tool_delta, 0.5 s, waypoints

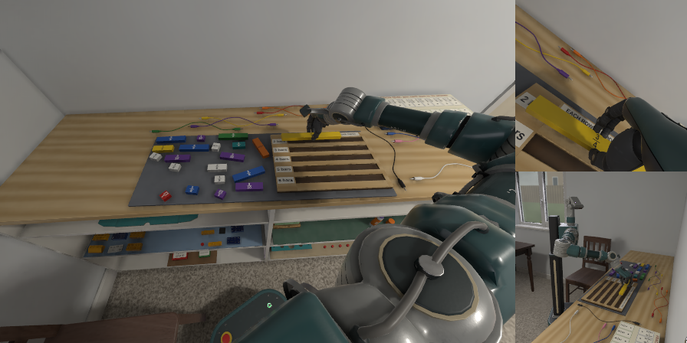R 204 472 543, -3 100 5, -6 -5 100, 21, tips 15 29 124, 24 64 125, 7 65 125, -10 43 56, -22 42 51. Base. Head -32 52. Camera 539, 0 79 61, 100 0 0

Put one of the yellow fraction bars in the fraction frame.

R467511505500500500485t503520494i498490497m499490496r500500500l501500500 B500500500
